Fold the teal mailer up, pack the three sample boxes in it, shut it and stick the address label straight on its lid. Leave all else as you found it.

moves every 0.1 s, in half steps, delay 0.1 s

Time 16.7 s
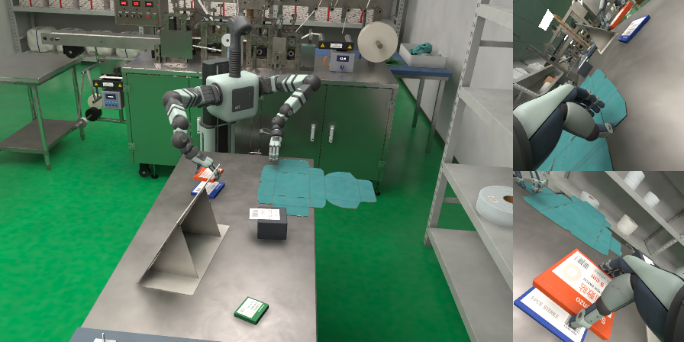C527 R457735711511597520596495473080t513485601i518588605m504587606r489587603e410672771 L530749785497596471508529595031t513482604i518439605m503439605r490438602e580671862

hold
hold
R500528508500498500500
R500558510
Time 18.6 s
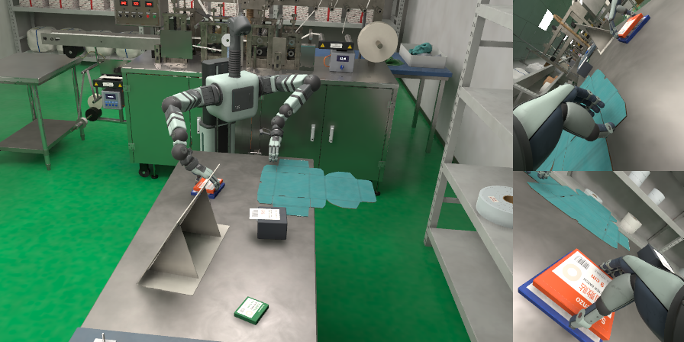C527 R456748712511597521596495474080t513485601i517588605m503586606r489587603e409678771 L530749785497596471508529595031t513482604i518439605m503439605r490438602e579671862

R499508504
R500508502
R499508504
R501508504
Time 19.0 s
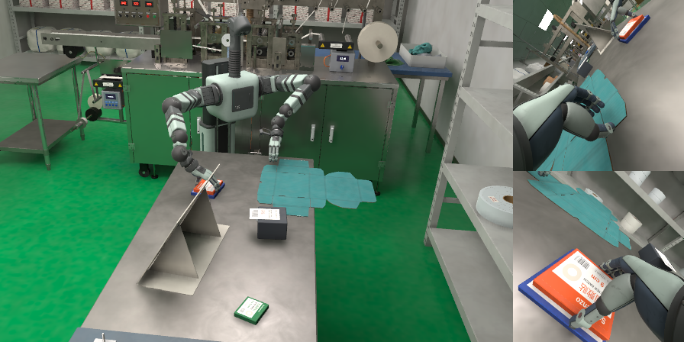C527 R457750712511597521596495474080t513485601i517588605m503586606r489587603e409679770 L530749785497596471508529595031t513482604i518439605m503439605r490438602e579671862

R499496504
R499496504
hold
hold
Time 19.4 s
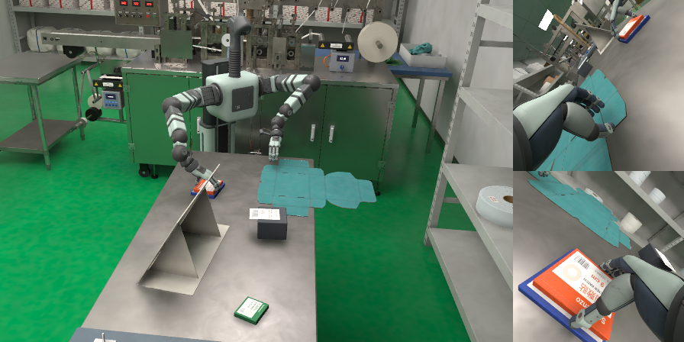C527 R457750712511597521596495474080t513485601i517588605m503586606r489587603e409679770 L530749785497596471508529595031t513482604i518439605m503439605r490438602e579671862

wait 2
Rt499505502i500494502m500496501r500499500
Rt500501500i500499500m500499500r500499500
Rt500500499i500501500m500501500r500501500
Rt500501500
Rt499500500i500501500m500501500r500502500
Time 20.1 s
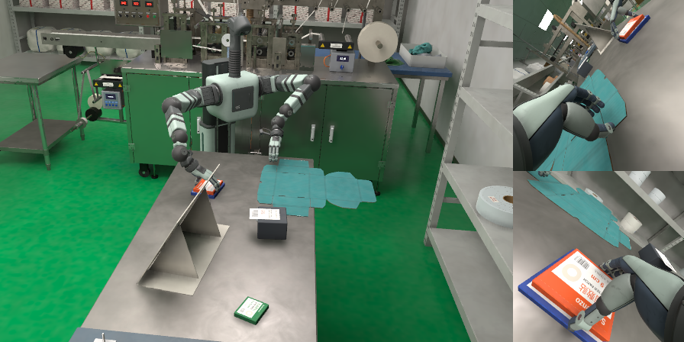C527 R457750712511597521596495474080t513483600i517589604m503587606r489587603e409679770 L530749785497596471508529595031t513482604i518439605m503439605r490438602e579671862

Ri500501500m500501500r500502499
Rt499497498i500505497m500505498r500504498
Rt501493495i500513492m500512493r500510494
Rt501491492i500511491m500513492
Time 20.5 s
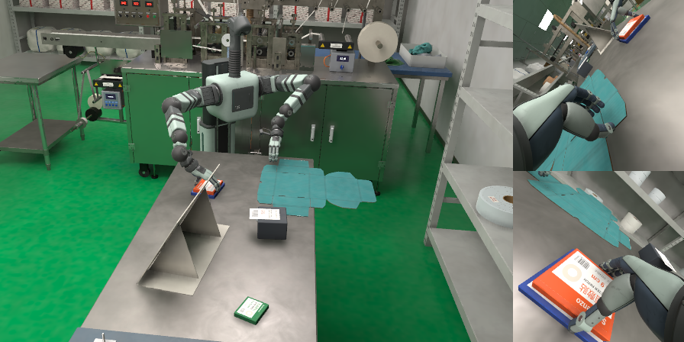C527 R456750712511597521596495474080t512480599i517592603m503591605r489591601e409679770 L530749785497596471508529595031t513482604i518439605m503439605r490438602e579671862

Rt499495496i500510493r500509494
Rt499500500i500503497r500506496
Rt500503502
hold
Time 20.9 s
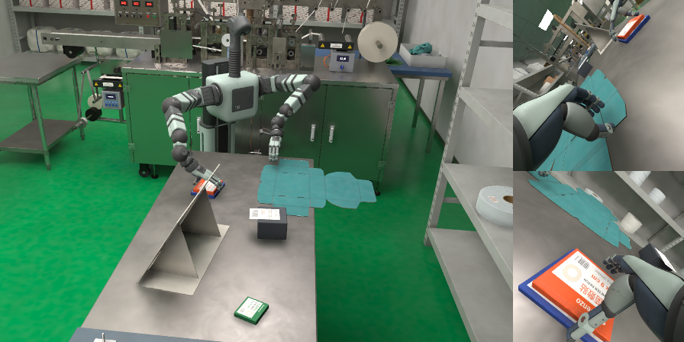C527 R456750712511597521596495474080t512475595i517602596m503602597r489602595e409679770 L530749785497596471508529595031t513482604i518439605m503439605r490438602e579671862

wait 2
R502496502
R503476503
R507434504
R530422505498500502500
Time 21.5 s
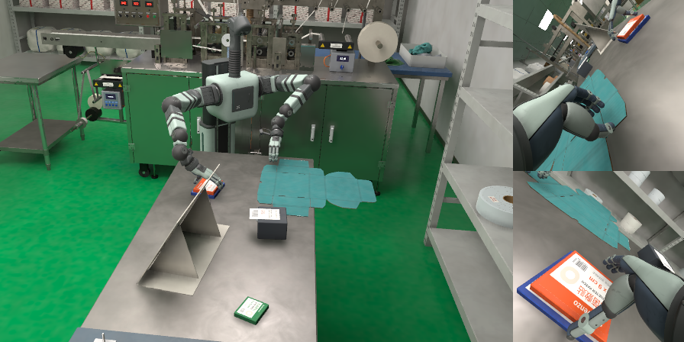C527 R457747712511597521596495474080t513477596i517602597m503603597r489602594e409678771 L530749785497596471508529595031t513482604i518439605m503439605r490438602e579671862

R572456506493502503500
R609498507489504504500
R629518503488504506500
R631522503488504506500
